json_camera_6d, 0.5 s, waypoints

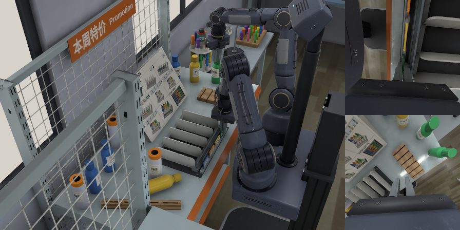R 216 -276 1913, 2 78 63, 87 -33 37, 14. L 240 73 1855, 2 77 63, -90 -26 35, 3. Base. Camera 1278, -2 -77 -64
{"right": {"position": [0.216, -0.276, 1.913], "rotation": [-0.494, -0.540, 0.681, 0.869, -0.325, 0.373], "gripper": 0.014}, "left": {"position": [0.240, 0.073, 1.855], "rotation": [-0.438, 0.577, -0.689, -0.899, -0.264, 0.350], "gripper": 0.003}, "base": [0.000, 0.000, 0.000]}

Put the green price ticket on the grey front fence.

{"right": {"position": [0.216, -0.276, 1.913], "rotation": [-0.494, -0.540, 0.681, 0.869, -0.325, 0.373], "gripper": 0.014}, "left": {"position": [0.240, 0.076, 1.857], "rotation": [-0.439, 0.577, -0.689, -0.898, -0.264, 0.350], "gripper": 0.014}, "base": [0.000, 0.000, 0.000]}
